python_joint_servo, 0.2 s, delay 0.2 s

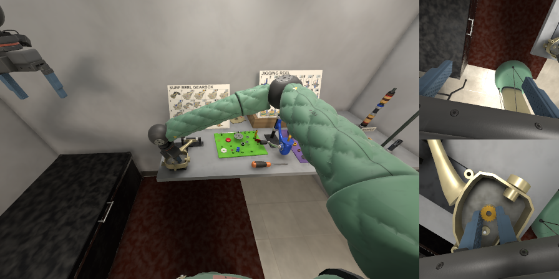R joints 92 10 -109 105 -104 84 -37, 639 129 853, 20 -20 -96, -72 -69 0, 22. L joints 128 76 -106 113 106 -105 38, 603 499 1233, 0 0 -100, 0 -100 0, 110. Torso joints 657. Base. Head -4 41. Camera 129 -2 1427, 75 -5 -66, -7 -100 0
right.servo_j([1.599, 0.183, -1.903, 1.840, -1.807, 1.469, -0.639])
right.gripper.move(0.022)
left.servo_j([2.227, 1.327, -1.858, 1.969, 1.853, -1.839, 0.657])
left.gripper.move(0.110)
torso.move(0.657)
base.move(0.000, 0.000, 0.000)
head.move(-0.070, 0.724)

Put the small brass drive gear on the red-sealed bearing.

right.servo_j([1.599, 0.184, -1.904, 1.841, -1.810, 1.467, -0.638])
right.gripper.move(0.037)
